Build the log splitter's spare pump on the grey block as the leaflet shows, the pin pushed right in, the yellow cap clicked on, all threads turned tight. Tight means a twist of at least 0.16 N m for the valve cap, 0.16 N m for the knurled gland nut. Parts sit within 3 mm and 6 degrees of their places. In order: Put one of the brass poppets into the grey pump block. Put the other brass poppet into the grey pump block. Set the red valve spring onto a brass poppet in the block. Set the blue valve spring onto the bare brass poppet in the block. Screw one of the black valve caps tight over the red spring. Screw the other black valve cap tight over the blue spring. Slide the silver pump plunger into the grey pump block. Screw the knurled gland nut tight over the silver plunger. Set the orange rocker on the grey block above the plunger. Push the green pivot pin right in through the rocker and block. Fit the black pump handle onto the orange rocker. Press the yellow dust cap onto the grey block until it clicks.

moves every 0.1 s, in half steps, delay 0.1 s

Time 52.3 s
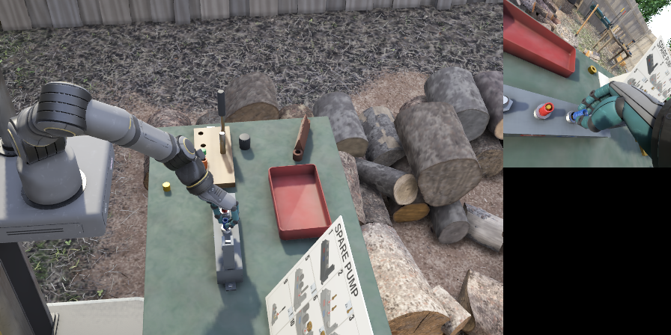C543 R483777501500600500591500458007t512528604i520548605m506547605e415674476

hold
R497500501
R496500499
R497500497
R500500496t500506498
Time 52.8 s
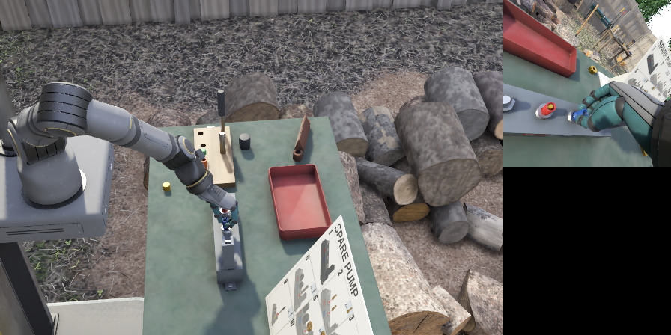C543 R483778501500600500591500458007t513529604i520548605m505547605e415674476

R501500496t500505499i499498500m500497499
R503502497
R502504501
R501508503i500497499
R501510503
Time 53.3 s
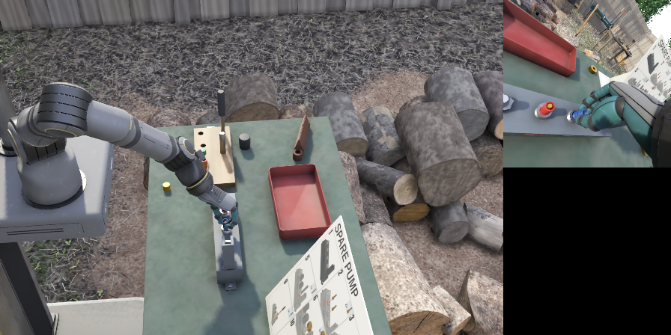C543 R483778501500600500591500458007t513529605i520549606m505548606e415674476

hold
R501506498
hold
hold
R500500500
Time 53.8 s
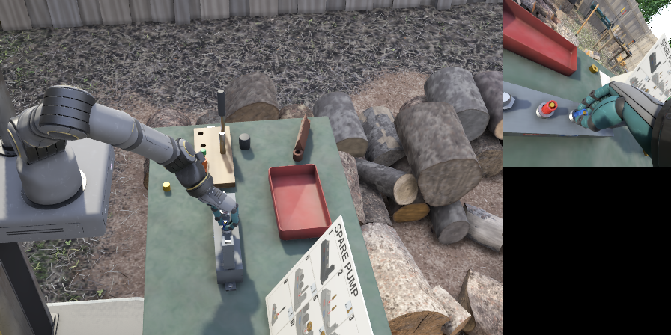C543 R483779501500600500591500458007t513528605i520548605m505547606e416676476

hold
Rt500504499m500498499
Rt500501500i500499500m500499500
Rt500499500i500501500m500501500
Rt500499500i500502500m500501500
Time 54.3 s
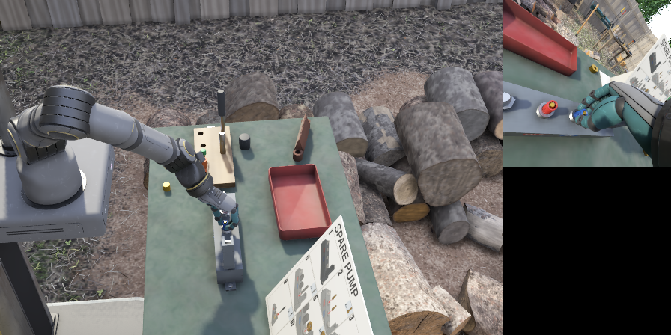C543 R483779501500600500591500458008t513528605i521548606m505548606e416676476

Rt500498500i500502500m500502500
Rt500497500i500503500m500503500
Rt500495500i500506500m500508500
Rt500490500i500511500m500512500
Rt500486500i500515500m500515500
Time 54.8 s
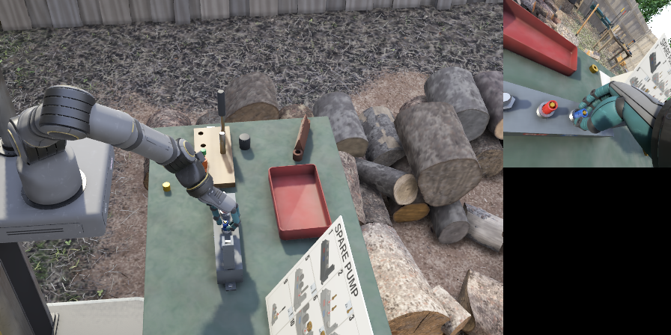C543 R483779501500600500591500458018t513523605i520554605m505554606e416676476

Rt500486500i500514500m500514500
Rt500491500
hold
hold
hold
R500498500
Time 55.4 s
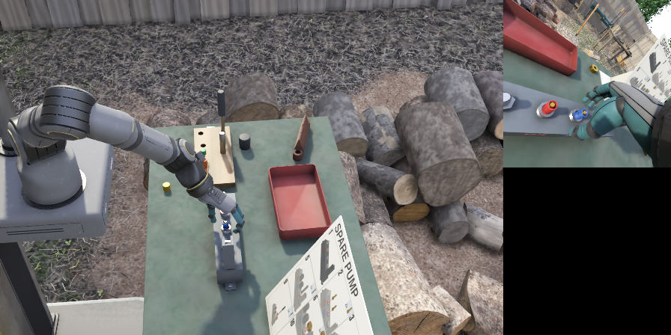C543 R483779501500600500591500458049t513508605i521570605m505570606e416676476

Re498504495
R500494500
R500478500
R501458498503500499500
R500434494509504495500
R498418484516510492500e428444525
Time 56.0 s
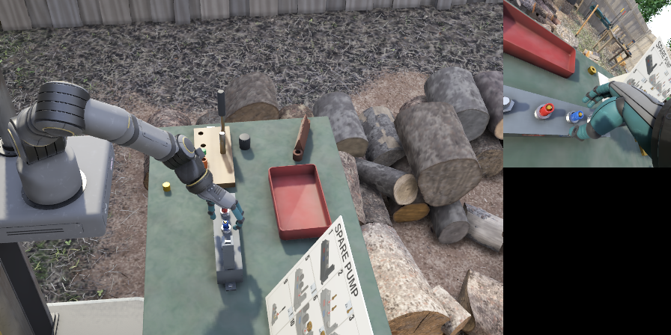C543 R483775501500600501591500458049t513508605i521570605m505570606e414674476

R491414464530520484500e406442520
R484418444542526476500e391452514
R476434426547532469500e386472493
R471452413548534467500e383506459
R465468400546536467500e374546421
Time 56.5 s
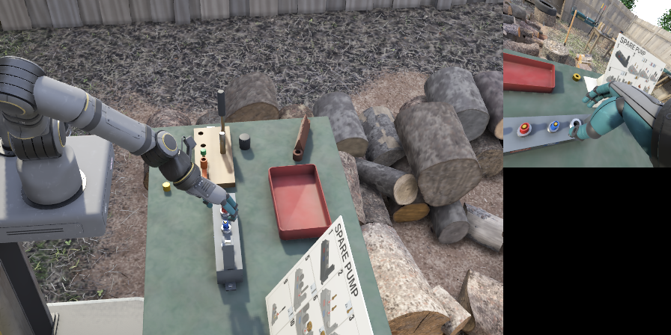C543 R481759492517596523583499444049t513508605i521570605m505570606e396663480

R463478388545538464500
R461488378539542462500
R458500373534544464500
R457510371525546469500
R458518373518546477500
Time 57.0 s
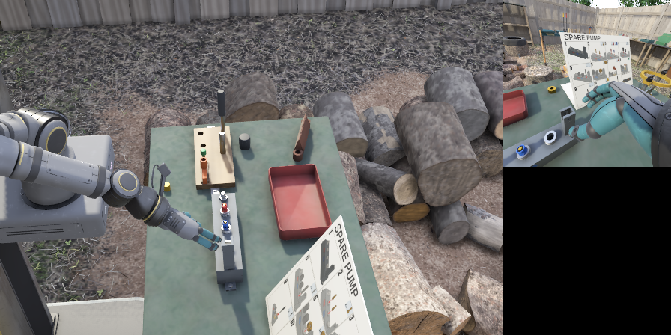C543 R474755469548578540564500423049t513508605i521570605m505570606e369678463

R460524374508546486500e429580484
R462530375501548498500e459554490
R463534377496548511500e491516494
R465536378492546525500e526486495
R467538383489546537500
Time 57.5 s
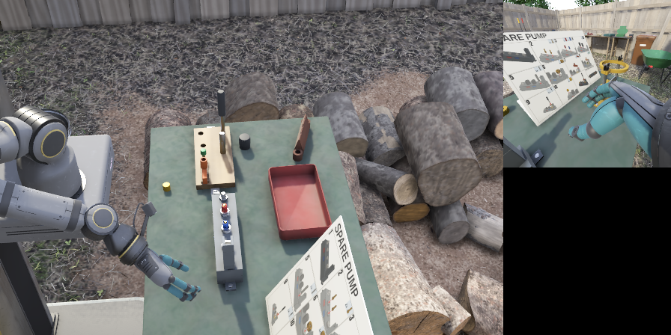C543 R466760442563574524534501406049t513508605i521570605m505570606e355693459

R472540387489544548500
R475540395490542552500e602452494
R479540401492538557500e608468490
R481540408496536559500e607494485
R483544413499534560500e606516478
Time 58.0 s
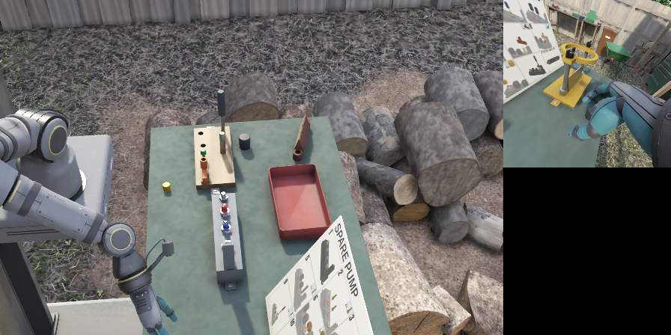C543 R459770419539592503505501400049t513508605i521570605m505570606e371685458

R485552419502532559500e601542474
R487560426504528553500
R491564447505520541500
R494558467503512525500
R497538486
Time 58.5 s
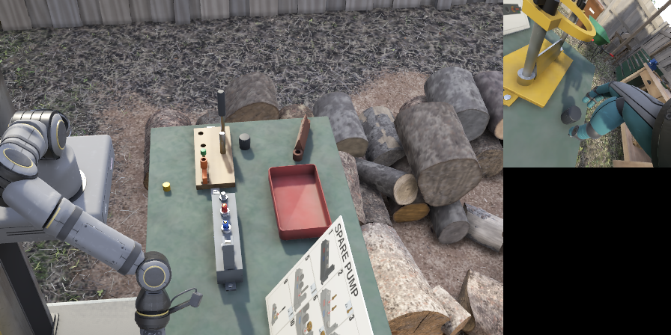C543 R455781403504600500484501401049t513508605i521570605m505570606e390693453

R500520496
R500506500499500502500
hold
hold
hold
hold
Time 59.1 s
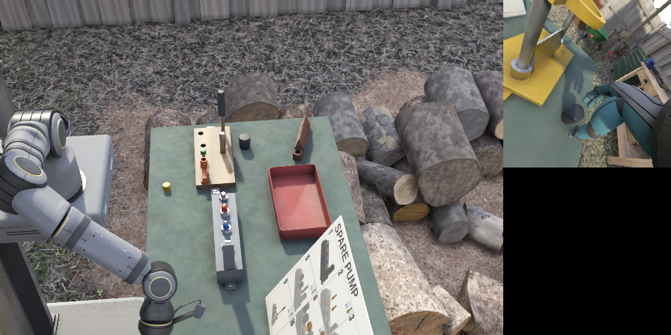C543 R454785402500600500483500402049t513508605i521570605m505570606e394697452

hold
R504508495t500501500i499497500m500496500
R506520490t500507500i499492500m500491500
R506528490t500511500i500488500m500487500
R505530493t500510500i500489500m500491500
R503522497t500510499i500494499m500494499
Rt500500499m500498499
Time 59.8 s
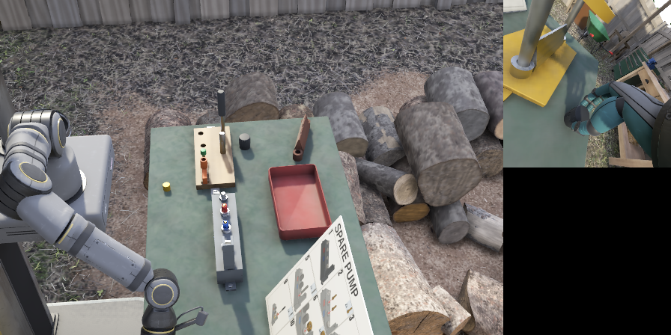C543 R455790400500600500483501402028t513517605i520558606m505558606e395700451

Rt501506498i500497499m500496498
Rt501514497i499493499m500493498
Rt502520495i499491498m500491497
hold
Ri499491498m499491497
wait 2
R502482512500496500500
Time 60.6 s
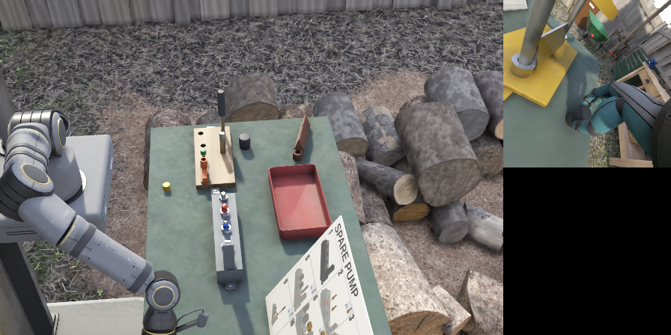C543 R455790400500600500483500402024t513519604i521556605m505556605e396701451

R505462526500488500500
R512442550500470500500e469446513
R517434569500454500500e459434520
R520434584500440500500e454432524
R522438589500434500500e454434529
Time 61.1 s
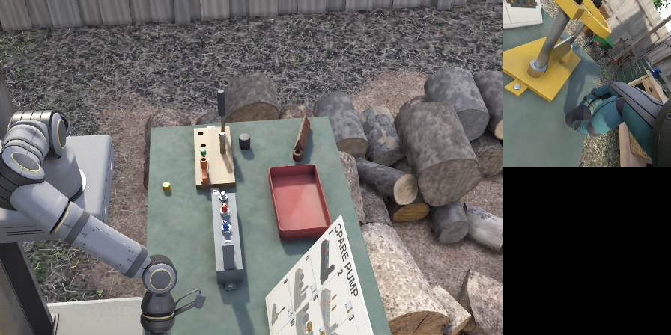C543 R457783407501600500496500400024t513519604i521556605m505556605e392693453

R522444595500430500500e457438532
R524446600500430500500e460442536
R526448607500430500500e463444537
R529448615502430501500e469448539
R530450622502432501500e475452540
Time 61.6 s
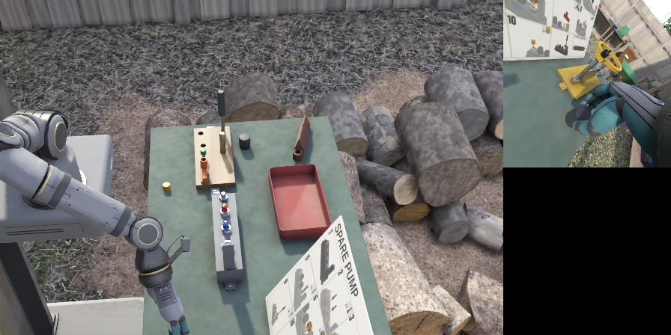C543 R462771427500600499544499410024t513519604i521556605m505556605e383680459

R531454627503434499500e481458537
R532460629501438498500e488464534
R533464632501442498500e497470529
R533470632500448500500e506478524
R534476635502454501500t500518495i498490497e514484519
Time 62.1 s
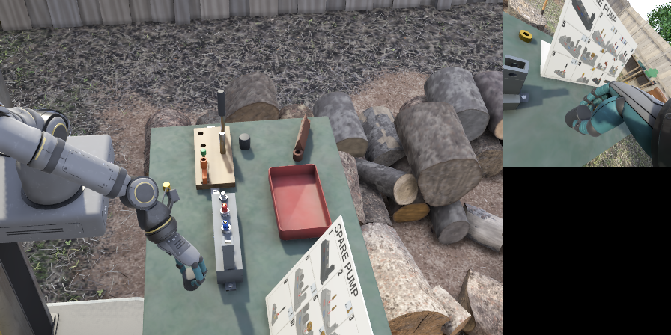C543 R468762453500600500579499439024t513519604i521556605m505556605e380671467

R534484635502460501500e525490512
R534490635502464501500e536492508
R532496634500468500500e547496506
R532502634500474500500e560500507
R532510636500478500500e574504508
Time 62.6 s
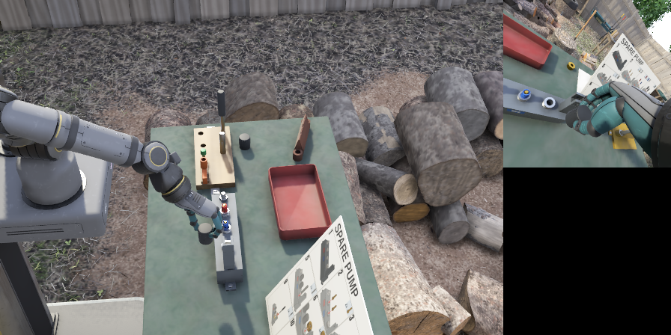C543 R474758481500600500594500465024t512519604i520556605m505556605e386669470

R532518634502484501500e586510511
R532528629502488501500e596516513
R530534618e602524515
R522542591e588530512
R513542559e569530506
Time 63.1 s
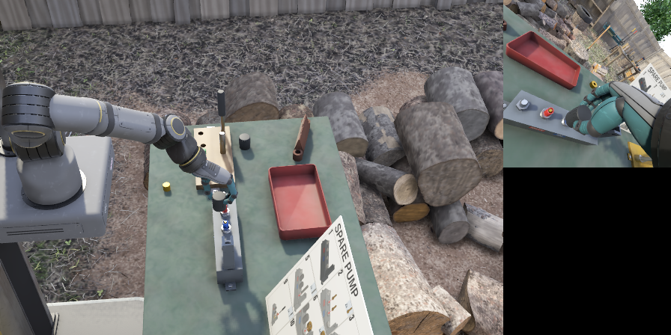C543 R481762508500600500597500476024t512519604i520556605m505556605e403671472

R506532528
hold
hold
hold
R500500500
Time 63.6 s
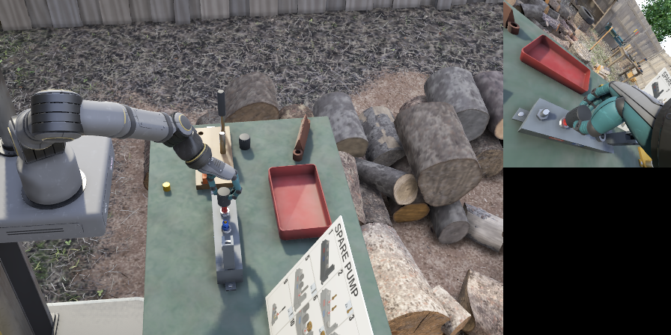C543 R483768516500600500597500476024t512519604i520556605m505556605e413675473

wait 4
R501500498
R501504496
R501508496
R501510498
R501512498t502518495m501491497
R501514498
R501514498
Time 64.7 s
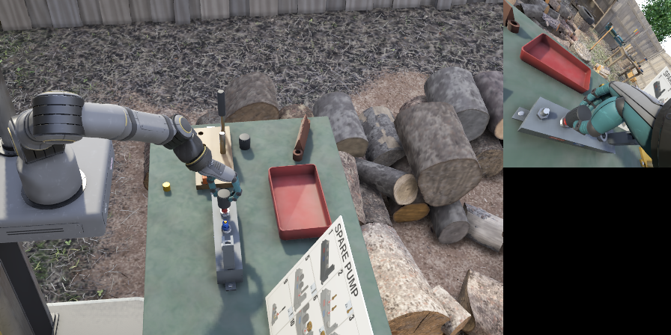C543 R483770515500600500597500477024t512519604i520556605m505556605e413676473

R500514500
R500514500
R500514500
R502514501
R501514498
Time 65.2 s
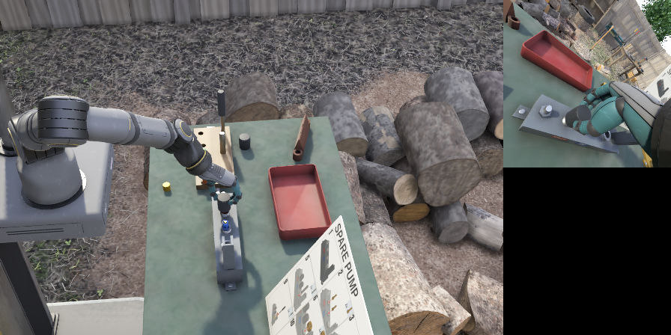C543 R483773515500600501597500477025t512519604i520556605m506556605e415678472

R501514498
R501514498
R500512500
R500510500
R500506500t503518495m499491497
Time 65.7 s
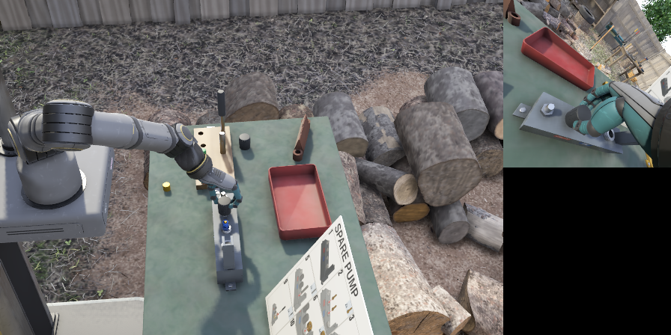C543 R483776515500600501597500477025t512519604i520556605m506556605e417680472

hold
hold
hold
R500502500500508500500
R497502501500524500500e516510504
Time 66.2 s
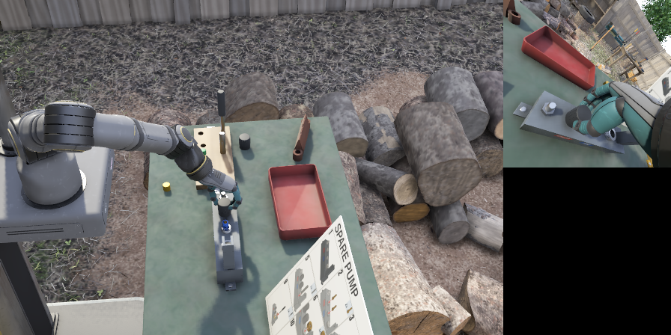C543 R483777515500600500597500476025t513519604i520556605m505556605e417680472

R497504501499560502500
R497502501499596502500e561528535
R497502501499624502500
R497502501497636501500e580546558
R497502503497638501500
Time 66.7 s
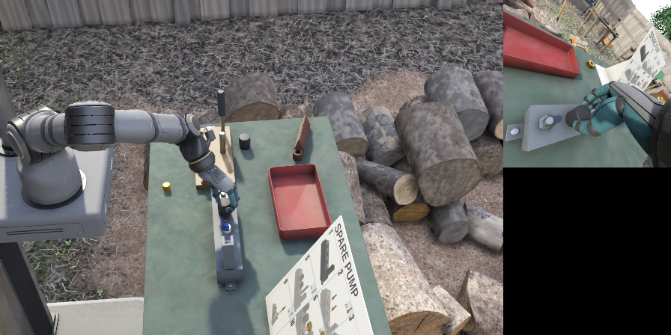C543 R483777515500600501570501429024t513519604i520556605m505556605e425684476

R499502504497638503500
R499502504499638504500e558560549
R499502504499640502500
R499502504499640502500
R499502504499640502500e530542532
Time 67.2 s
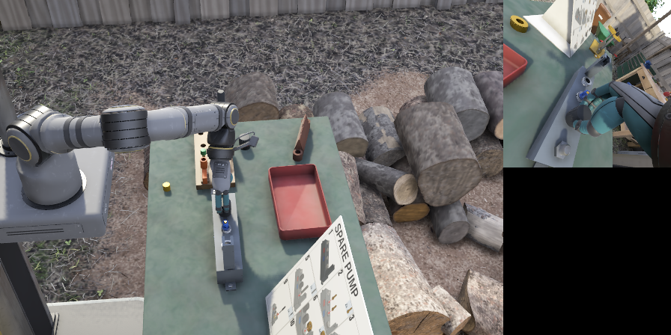C543 R483777515500600501479501402024t513520604i520556605m505556605e439694487

R500502504499640502500
R500500504499632502500i498489497
R501500503499596502500
R501500503
hold
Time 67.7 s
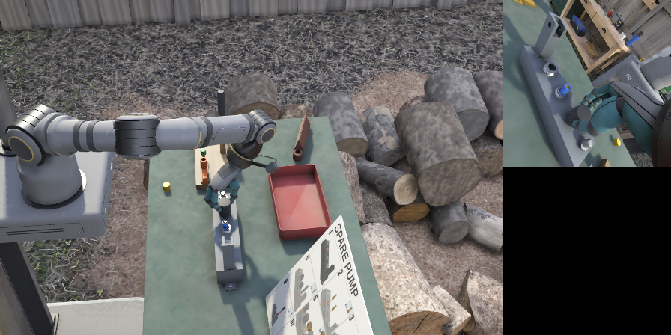C543 R482777515500600500412500453024t514520604i520557605m505556605e443702490

hold
hold
R500500500500500500500
hold
hold
hold
Rt500517495i498488496
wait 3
Rt500517496i498489497m500492497
R501500503500496500500t500508499i499495499m500496499
R501502503501488498500t500499500i501500500m500500501
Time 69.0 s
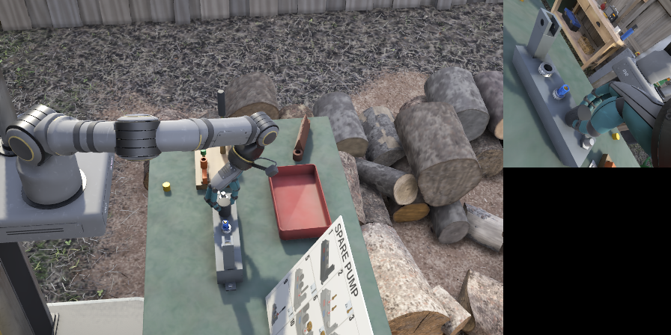C543 R482777515499600500410499457025t513519604i520556605m505556605e443703490

R501502503501450498500i500501500m500501500
R502502501501408498500t500498500i500501500m500502500
R502502501501376498500t500498500i499502500
R501500498500362500500t500497500m500503500
R501500498500360500500t500499499i500501499m500502499e471448480
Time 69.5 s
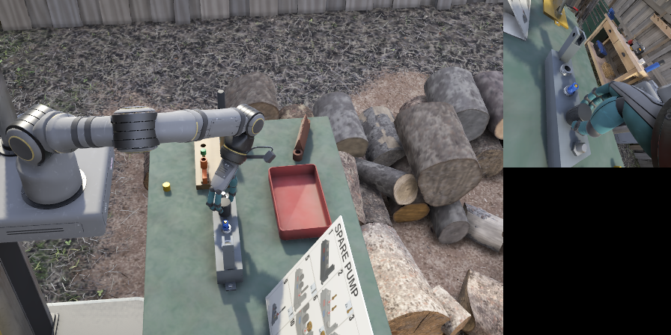C543 R482777515500600500442500418031t514517604i520560606m505559606e442699491

R501498498500360500500
R501500498500360500500t500501500
R500498500500360500500i500501500m500502500e444444452
R498498499500358500500t499500501
R498498499503358499500m500501500
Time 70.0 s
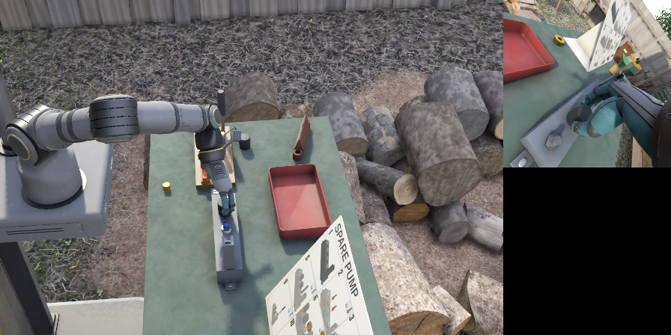C543 R483777515500600500539500408033t514516604i520561605m505562605e435687486

R498500499503358499500e418454441
R497500501501368498500
R498500499500404500500
R498498499500448500500e468492478
hold
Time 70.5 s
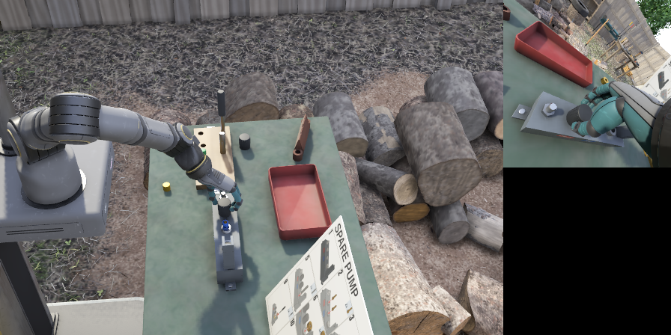C543 R482777515500600500596500473033t513516605i520561605m505562605e420678475

hold
R503500499
hold
Rt500505500i500497501m500495500
R501500498500502500500
R501500498500504500500t500505500i500496500m500495500
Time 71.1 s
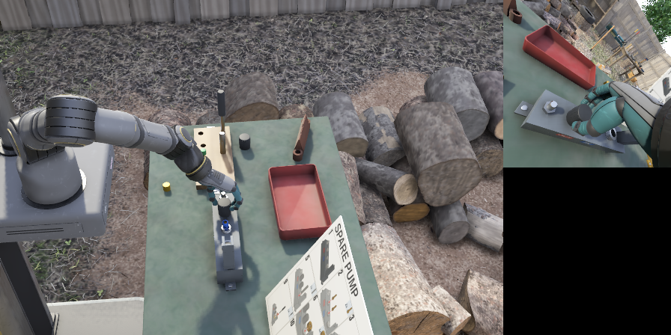C543 R482777515500600500597500477030t513518605i520560605m505560605e418679474

R500500500500506500500t500503499i500498499m500499499
R500500500500508500500t500510497i499495498m500496498
R500500500500512500500t501517495i499492498m500493497
R501500498500536500500t501519495i499492498m500491497
R503498499500574500500t501515496m500492498
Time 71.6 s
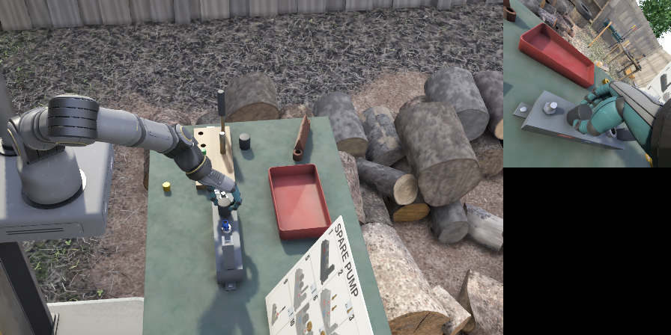C543 R482777515500600500596500471025t513521604i520558605m505559605e419679474

R503498499500610500500t501512497i499495499m500494498e564530543
R500500500499630502500
R500500500499636502500t502515496i499495499m500494498
R498498499497638503500t502517496i499494499m499493498e569554554
R498498499497638503500t502519495i499493499m499492498
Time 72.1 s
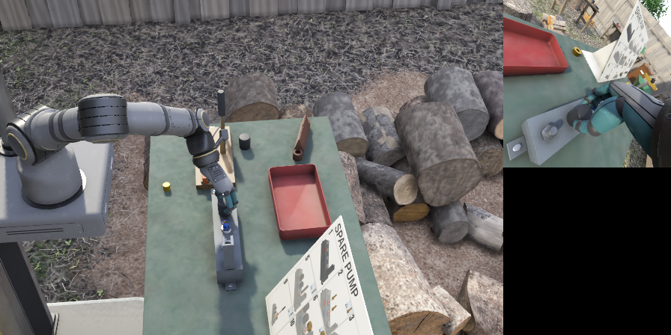C543 R483777515500600501546501411025t513520604i520558605m506558605e430684482

R497498501497638501500i499493498
R497500501499638502500i499491498m500490497e543560532
R497498501499638502500
R497498501499638502500
R499498502499638502500
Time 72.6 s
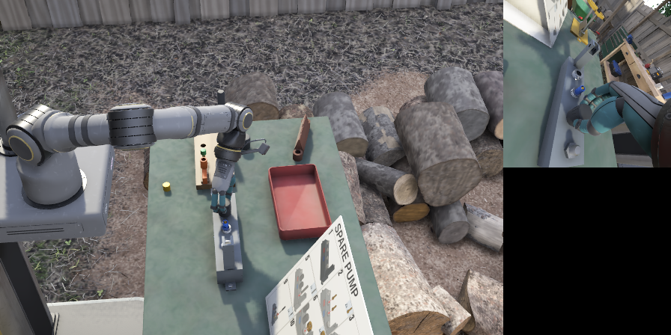C543 R483777515500600500450501413025t513521604i521558605m505558605e441696490

R499498502499614502500
R499498502500570500500
R499498502500532500500
hold
hold
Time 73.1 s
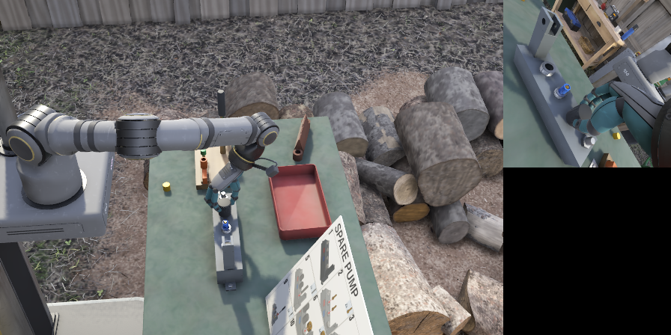C543 R483777515500600500409500458025t514521604i521558605m506558605e443703491

hold
R500498500500500500500
hold
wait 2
R500498500500500500500
hold
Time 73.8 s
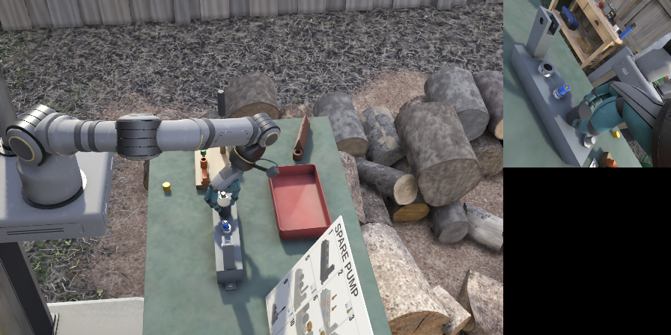C543 R483777515499600500409499459025t514521604i521558605m505558605e443703491

hold
hold
Ri498492498
R499500502501492498500t501509498i499496499m500495498
R499500502501480496500t500499500i501500500m500501500
R499500502501444496500i500501500
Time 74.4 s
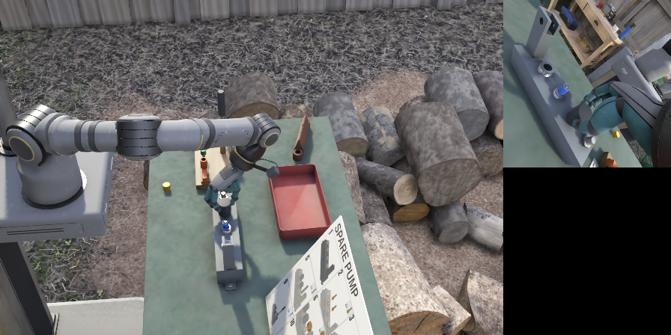C543 R483777515499600499409499459026t514520604i521558605m506559605e443703491

R499500502503404497500t499499500i500502500m500502500
R498500499501374498500t499498500i500502500m500502500
R501498498501362498500i500502500m500503500
R501498498500358500500t500498500e470446479
R500498500500358500500m500501500
